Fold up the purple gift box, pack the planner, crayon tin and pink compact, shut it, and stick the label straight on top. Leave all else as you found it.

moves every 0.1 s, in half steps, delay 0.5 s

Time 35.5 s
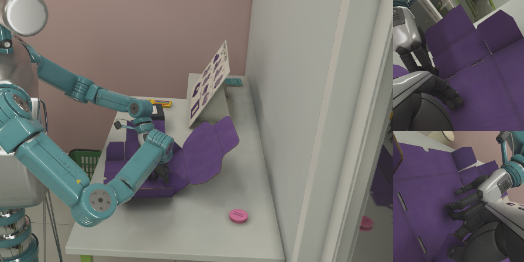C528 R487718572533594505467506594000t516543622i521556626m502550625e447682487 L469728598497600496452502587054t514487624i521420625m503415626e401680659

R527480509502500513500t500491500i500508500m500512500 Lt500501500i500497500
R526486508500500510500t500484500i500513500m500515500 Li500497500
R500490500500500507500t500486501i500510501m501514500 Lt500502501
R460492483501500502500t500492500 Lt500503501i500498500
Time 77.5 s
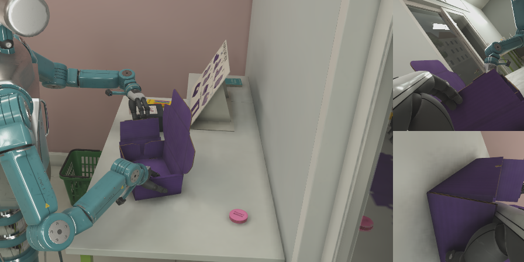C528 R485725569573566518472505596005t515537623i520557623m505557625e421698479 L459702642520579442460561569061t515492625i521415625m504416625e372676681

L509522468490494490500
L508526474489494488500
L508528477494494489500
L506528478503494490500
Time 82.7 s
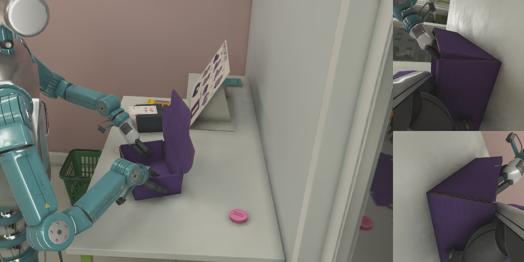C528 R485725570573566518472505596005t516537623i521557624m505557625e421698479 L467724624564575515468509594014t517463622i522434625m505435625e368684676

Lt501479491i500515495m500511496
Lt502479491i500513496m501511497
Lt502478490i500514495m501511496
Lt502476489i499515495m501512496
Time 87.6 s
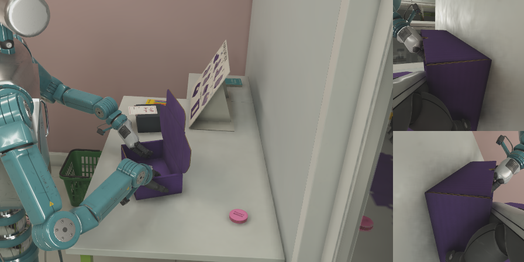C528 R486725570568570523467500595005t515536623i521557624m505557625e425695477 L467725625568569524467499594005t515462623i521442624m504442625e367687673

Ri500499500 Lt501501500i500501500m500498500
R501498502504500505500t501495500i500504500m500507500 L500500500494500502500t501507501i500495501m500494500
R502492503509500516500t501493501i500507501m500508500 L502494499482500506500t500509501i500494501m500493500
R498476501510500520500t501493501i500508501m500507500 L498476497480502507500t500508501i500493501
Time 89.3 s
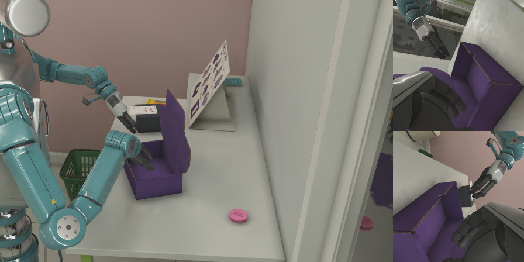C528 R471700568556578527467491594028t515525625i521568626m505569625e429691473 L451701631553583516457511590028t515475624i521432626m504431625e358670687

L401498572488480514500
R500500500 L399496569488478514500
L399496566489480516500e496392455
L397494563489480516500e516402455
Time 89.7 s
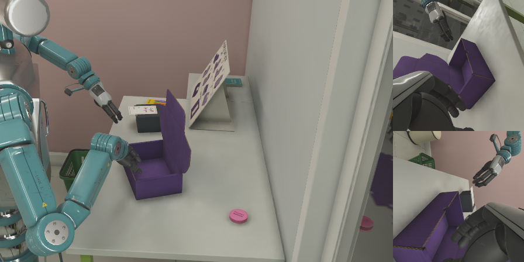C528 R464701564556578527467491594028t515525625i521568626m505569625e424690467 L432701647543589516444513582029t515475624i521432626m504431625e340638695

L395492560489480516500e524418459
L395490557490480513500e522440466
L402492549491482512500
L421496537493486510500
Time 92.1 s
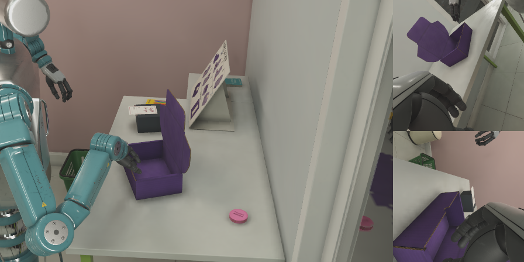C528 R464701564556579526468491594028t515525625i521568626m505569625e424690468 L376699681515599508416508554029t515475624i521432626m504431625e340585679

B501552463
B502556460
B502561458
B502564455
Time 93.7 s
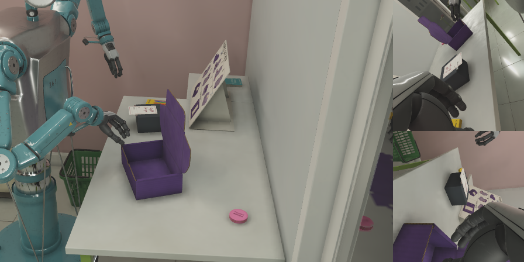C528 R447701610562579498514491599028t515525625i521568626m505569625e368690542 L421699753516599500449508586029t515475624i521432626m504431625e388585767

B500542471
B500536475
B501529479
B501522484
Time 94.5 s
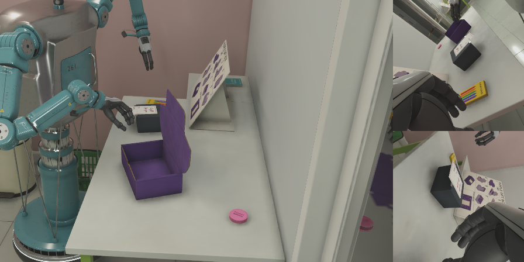C528 R447701635560579484536492593028t515525625i521568626m505569625e354690588 L455699781516599496470509595029t515475624i521432626m504431625e427585803

hold
B500503498
B500504497
B500505497
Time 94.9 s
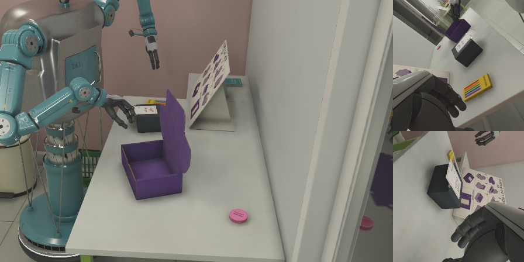C528 R448701638559579482539492592028t515525625i521568626m505569625e353690593 L460699783516599496473509596029t515475624i521432626m504431625e431585805

R500500500 B500506496
B500506496
B500507495
B500508495
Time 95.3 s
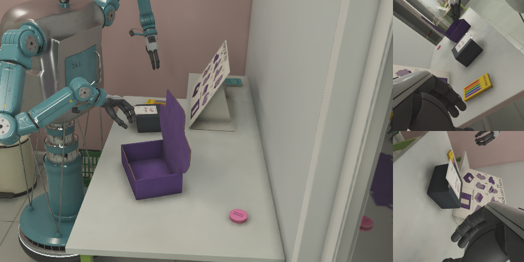C528 R448701638559579482539492592028t515525625i521568626m505569625e353690593 L460699783516599496473508596029t515475624i521432626m504431625e432585806

B500508494
B500509494
B500509493
B500510493
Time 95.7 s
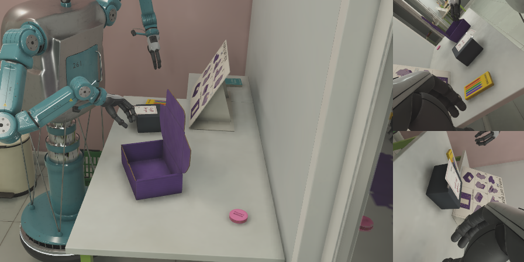C528 R448701639559579481540492591028t515525625i521568626m505569625e353690595 L462699784516599496474509596029t515475624i521432626m504431625e434585807

B500510493
B500510493
B500510493
B500511493
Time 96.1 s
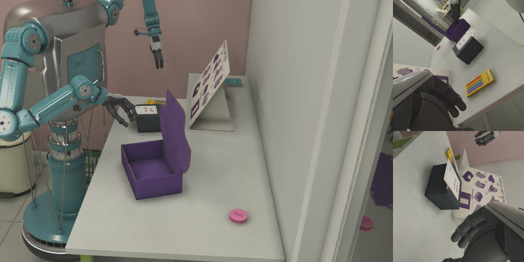C528 R448701641558579480542492590028t515525625i521568626m505569625e352690599 L465699786516599495476508597029t515475624i521432626m504431625e437585809

B500511492
B500510492
B500510493
B500510493
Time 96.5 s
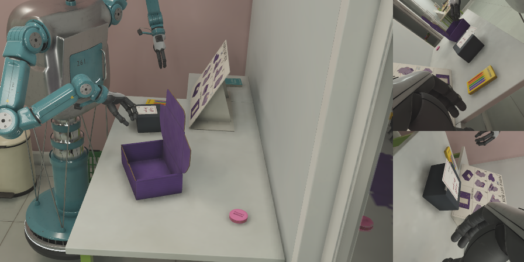C528 R448701643558579479544492589028t515525625i521568626m505569625e352690604 L469699788516599495479508597029t515475624i521432626m504431625e442585812

B500510493
B500510493
B500509494
B500509494
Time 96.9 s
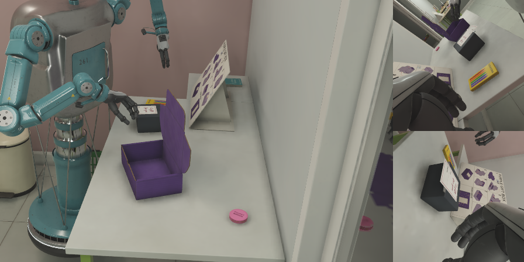C528 R449701645558579478546492588028t515525625i521568626m505569625e351690608 L473699790516599495481509598029t515475624i521432626m504431625e446585814

B500508494
B500507495
B500506496
B500506496
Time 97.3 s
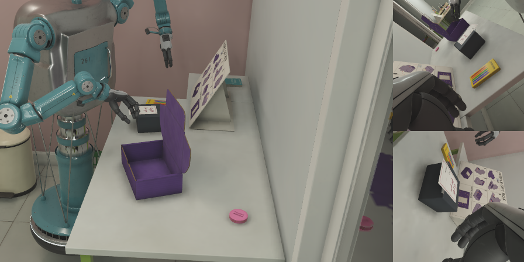C528 R449701648557579476548492587028t515525625i521568626m505569625e351690612 L476699791515599494483508598029t515475624i521432626m504431625e450585816

B500505496
B500505497
B500504498
B500502498
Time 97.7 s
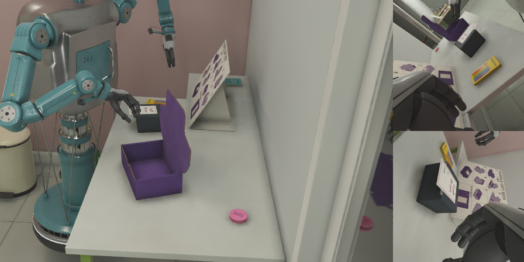C528 R450701649557579475549492587028t515525625i521568626m505569625e351690616 L479699793515599494484509598029t515475624i521432626m504431625e453585818

B500501499
hold
hold
hold
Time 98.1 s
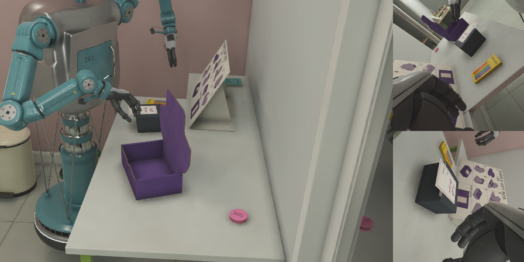C528 R450701651556579475550492586028t515525625i521568626m505569625e351690618 L481699794515599494486508599029t515475624i521432626m504431625e456585819

hold
hold
hold
hold
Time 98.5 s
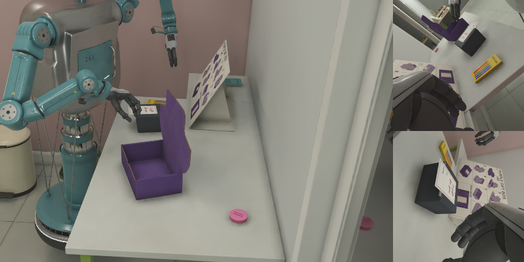C528 R450701651556579475550492586028t515525625i521568626m505569625e351690619 L482699794515599494486508599029t515475624i521432626m504431625e456585819

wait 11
R500498500 L500498500
Re508512494 Le498500487
R500498500e514524489 Le498502477
Re520530487 Le497504470
Re520528487 Le495504471
R500500500e519524488 L500500500e497506472
Re514518489 Le500506480
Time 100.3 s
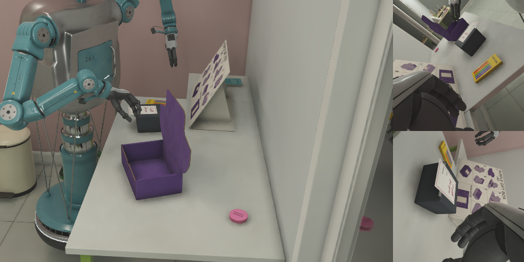C528 R450701651556579475550492586028t515525625i521568626m505569625e351690618 L482699794515599494486508599029t515475624i521432626m504431625e456585819

R500502500 L500502500
hold
hold
hold
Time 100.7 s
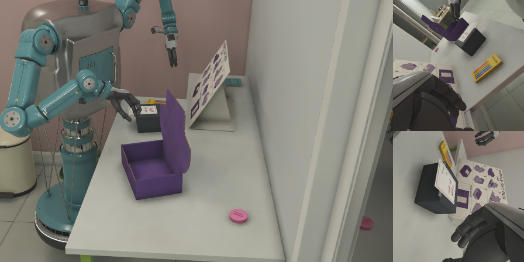C528 R450701651556579475551492586028t515525625i521568626m505569625e355695616 L482699794515599494486508599029t515475624i521432626m504431625e455586814

hold
R500500500 L500500500
L501500502
L509502506502500496500
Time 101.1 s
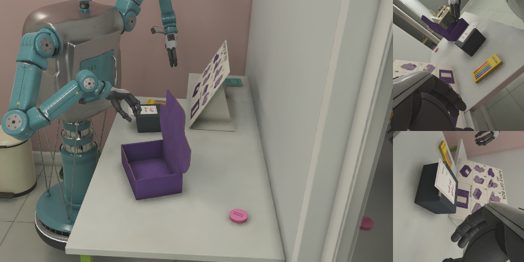C528 R450701651556579475550492586028t515525625i521568626m505569625e357697615 L482699794515599494486509599029t515475624i521432626m504431625e455586811

L529510515507500490500
L556516531516500481500e502514513
L582520548524500472500e504522519
L607522562531498464500e506530528
L628518576537496459500e505538536
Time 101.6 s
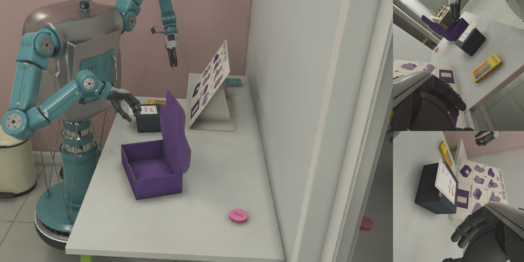C528 R450701651556579475550492586028t515525625i521568626m505569625e356697615 L482699794516599494486508599029t515475624i521432626m504431625e455586811

L643512590541492459500e506546541
L652502598546488458500e507554542
L651492607549482463500e509560541
L640486609548478471500e509568541
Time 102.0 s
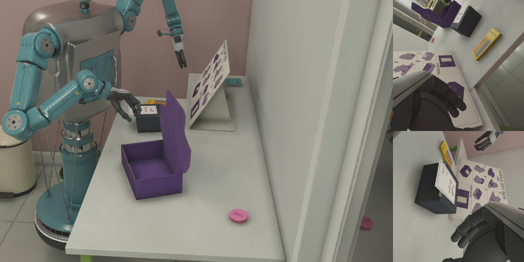C528 R450701651556579475550492586028t515525625i521568626m505569625e357697615 L496702802531595506486498599029t515475624i521432626m504431625e456589814

L621484607544474482500e510576540
L599486598536472495500e512582536
L574492585526472508500e516586531
L547506559510476520500e521586522
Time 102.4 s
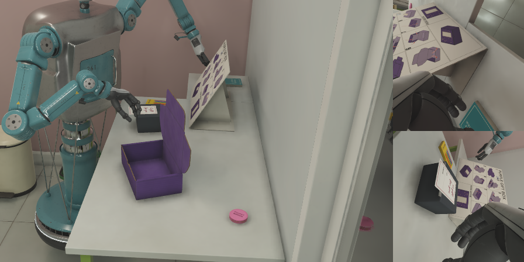C528 R450701651556579475550492586028t515525625i521568626m505569625e357697615 L527704822555576535476474593029t515475624i521432626m504431625e458599822

L528518534496482528500e529580508
L512530503483492533500e528578501
L504534475470504533500
L498532451461514527500
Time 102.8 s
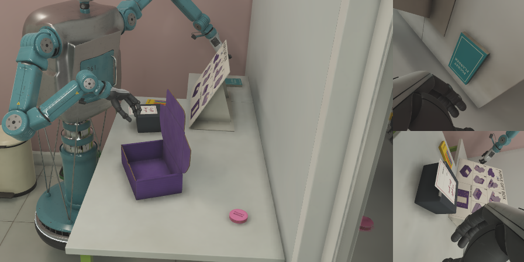C528 R450701651556579475550491586028t515525625i521568626m505569625e357697615 L551701844551556565457452576029t515475624i521432626m504431625e461613829

L498526434454522522500
L499516426452526516500
L498508424453528511500
L497500430455528504500
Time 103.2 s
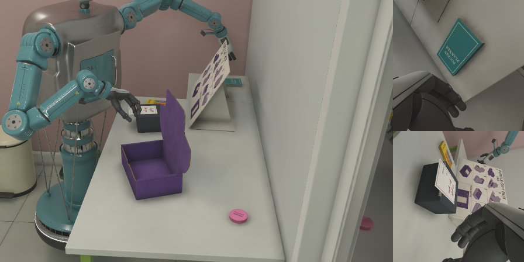C528 R450701651556579475550492586028t515525625i521568626m505569625e357697615 L555706849531569565461447575029t515475624i521432626m504431625e466630832

L498494441462524499500
L499492453470520497500
L499494468479514496500
L500496483488508497500
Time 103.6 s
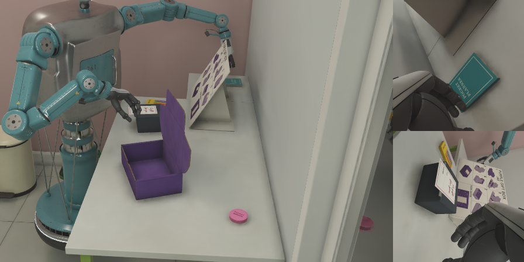C528 R450701651556579475550492586028t515525625i521568626m505569625e356697615 L554711834528590533481471594029t515475624i521432626m504431625e472643829

hold
hold
hold
Lt501504500i500496500m500496500
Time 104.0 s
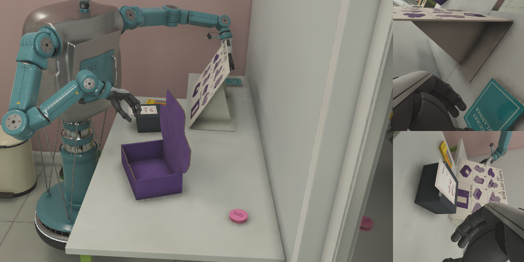C528 R450701651556579475550492586028t515525625i521568626m505569625e356697615 L554710821531595504498497600029t515475624i521432626m504431625e476650825

Lt501510500i500490500m500490500
Lt500515500i500485500m500485500
Lt500517500i500483500m500483500
Lt500518500i500482500m500482500
Lt500519500i500482500m500482500
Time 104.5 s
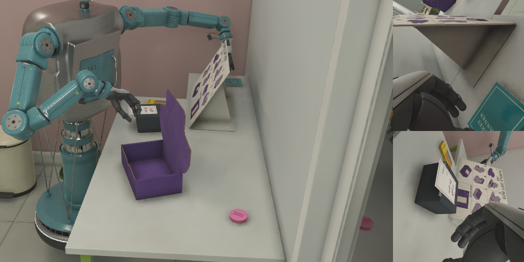C528 R450701651556579475550492586028t515525625i521568626m505569625e356697615 L554710820532595500500500600029t515475624i521432626m504431625e476651824

Lt500518499i500483499m500482500
Lt500512498
hold
hold
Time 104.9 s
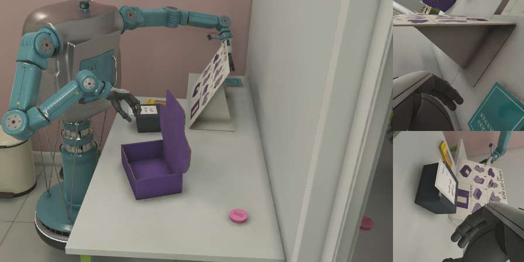C528 R450701651556579475550492586028t515525625i521568626m505569625e356697615 L554710820532595500500500600062t515491624i522414626m504414626e476651824

L498528497500498500500
L495570494501496502500t500498501i499500500
L494586492t500495502i500504501m500505500
L497570492500498500500
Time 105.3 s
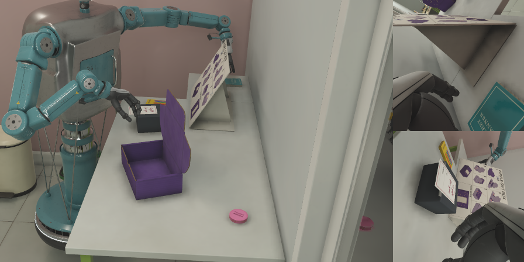C528 R450701651556579475550492586028t515525625i521568626m505569625e356697615 L554710820532595500500500600096t515511623i522396625m504395626e476651825

L498546497500498500500i500503500
L499532498t500498501m500499500
L500518500t500492502i500504501m500501500
Lt500498501i500501501
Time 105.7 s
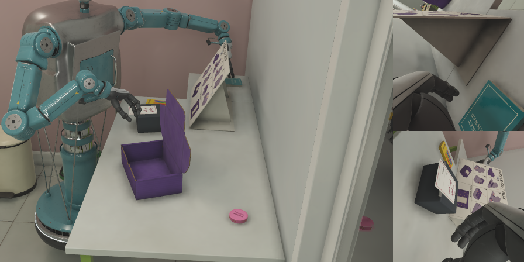C528 R450701651556579475550492586028t515525625i521568626m505569625e356697615 L553719819531595501498500600096t515511623i521396625m504394626e476654824

Lt500493501i500505501m500504500
L500500500t500488502i500509501m500505500
Lt500485502i500511501m500505500
Lt500488502i500509501
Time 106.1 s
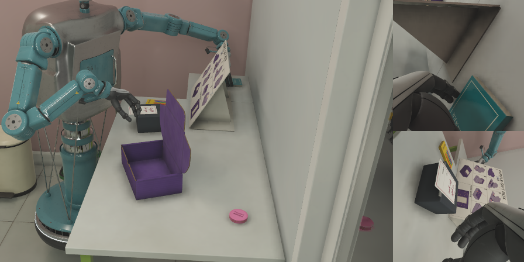C528 R450701651556579475550492586028t515525625i521568626m505569625e356697615 L553728818531595501497500600093t515507625i521401625m504398626e478660821

Lt501488501i499510501
L501498502t501487501i499512501m500504500
L501490502
L500478500t501486501m500504500
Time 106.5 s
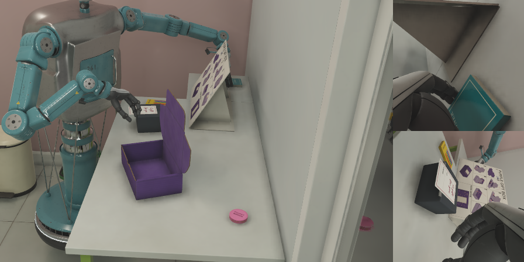C528 R450701651556579475550492586028t515525625i521568626m505569625e356697615 L553728818531595501497500600083t515500626i521403626m504402626e478661821

L500460500
L499450498
L500466500
L500488500
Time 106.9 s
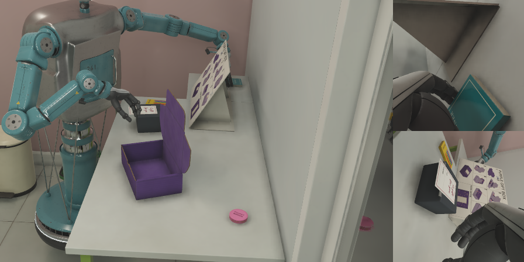C528 R450701651556579475550492586028t515525625i521568626m505569625e356697615 L553728818531595501497500600081t515500626i521404626m504403625e478660821

hold
hold
L497496502
L486482508
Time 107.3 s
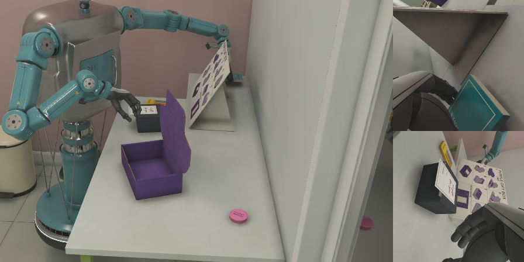C528 R450701651556579475550492586028t515525625i521568626m505569625e356697615 L553720818531595502497499600081t515500626i521405626m504403625e476656824

L476466515
L468470517
L468482517
L469488516
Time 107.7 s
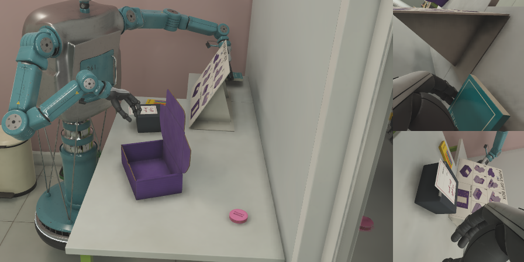C528 R450701651556579475550492586028t515525625i521568626m505569625e356697615 L553720818531595501497500600081t515500626i521405626m504403625e476655824

L470488517
L469488519
L462490523
L452492529
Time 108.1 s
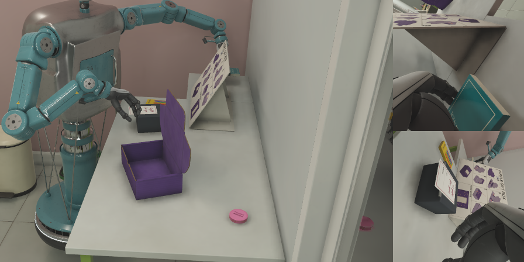C528 R450701651556579475550492586028t515525625i521568626m505569625e356697615 L548715821531595502497499600081t515500626i521405626m504403625e472646829

L445496534
L445500534
L450504530
L466504521
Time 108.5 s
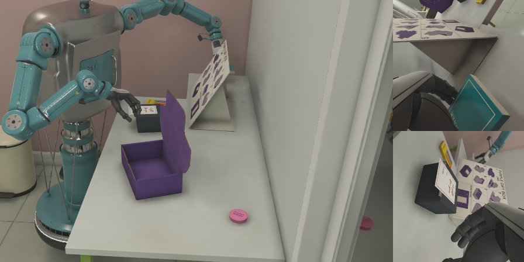C528 R450701651556579475550492586028t515525625i521568626m505569625e356697615 L542712825532595501497499600081t515500626i521405626m504403625e469637831

L484502509
hold
hold
R500498500 L500498500
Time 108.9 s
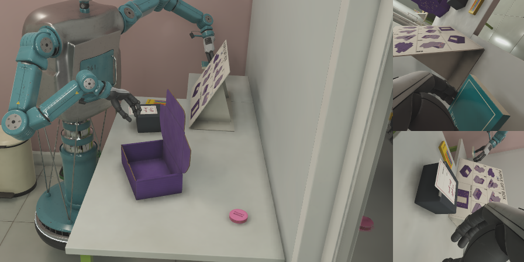C528 R450701651556579475550492586028t515525625i521568626m505569625e356697615 L531712832532595501497500600081t515500626i521405626m504403625e460633836

R500486500e498470481 L500486500e489500506
R498468501e495438471 L500468500e484488509
R497452500499500498500e493420470 L498452501499500498500e484474509
R498446501e496420475 L498446501e487466510
R500450500e498426481 L500448500e490466507
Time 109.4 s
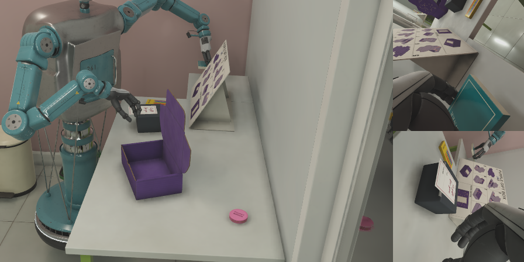C528 R450701651556579475550492586028t515525625i521568626m505569625e356697615 L528712834532595501497500600081t515500626i521405626m504403625e457633837

R502458499e496436488 L502456499e494466505
R500462500501500502500e494440492 L500462500e496468505
R500468500e491440494 L500468500e500466503
R500480500e491450494 L500480497501500502500e503472500
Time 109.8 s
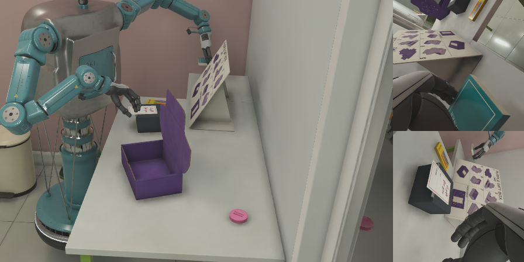C528 R450695651557578474550492586028t515525625i521568626m505569625e356687610 L527706834532595501497500600081t515500626i521405626m504403625e455630839

R502496499e494472495
Re499492496
hold
hold
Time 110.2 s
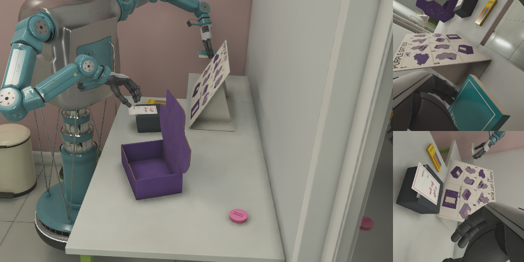C528 R450685651557578474551492586028t515525625i521568626m505569625e355672607 L528696834532595501497500600081t515500626i521405626m504403625e453623840

hold
hold
Li500512501m500504500 B501496503
B502488508
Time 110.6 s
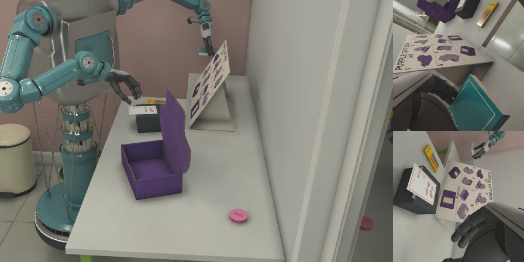C528 R451683651556579475551492586028t515525625i521568626m505569625e354666606 L528694834531595501497499600081t515500626i521405626m504403625e454619840

B504479513
L498496497 B506471518
B509463523
B510456528
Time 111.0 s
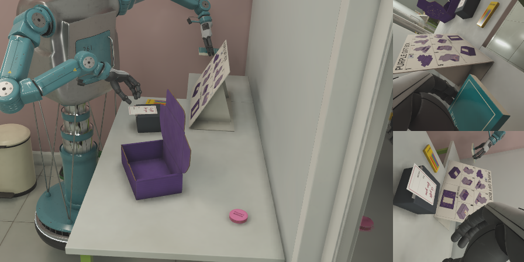C528 R451683651556579475550492586028t515525625i521568626m505569625e354666606 L528694834531595501497499600081t515500626i521405626m504403625e453620840

B511451532
B513446535
L500498500 B514441538
B515437540
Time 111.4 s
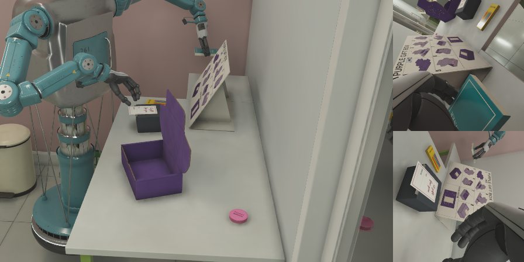C528 R450683646557579477547492588028t515525625i521568626m505569625e356666598 L521694831531595502493500600081t515500626i521405626m504404625e446620835

B516434541
R499500498 B516433543
B516433543
B516434543
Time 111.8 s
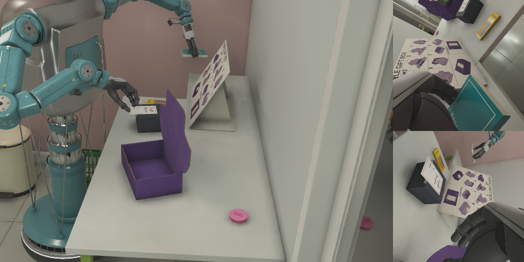C528 R452683630560579483537492592028t515525625i521568626m505569625e364666568 L501694823531595506482500598081t515500626i521405626m504404625e424620815

B516436541
B515438540
B514442537
B513447534
